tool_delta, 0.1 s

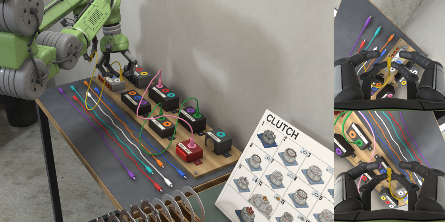R -154 734 1430, 13 99 -11, -99 13 6, 36, tips 18 -26 131, 18 26 130, -18 11 144, -18 -12 143. L -300 758 1646, -1 99 15, 37 -14 92, 36, tips 18 26 131, 18 -26 130, -18 -11 145, -18 11 145. Base. Camera 904, 0 52 85, 100 -1 0

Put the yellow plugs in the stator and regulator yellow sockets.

R439508487497483511500t500501499i500500501m499490495r500508497 L494522498502484489501t500500500i500500500m500513494r500487494 B500500500
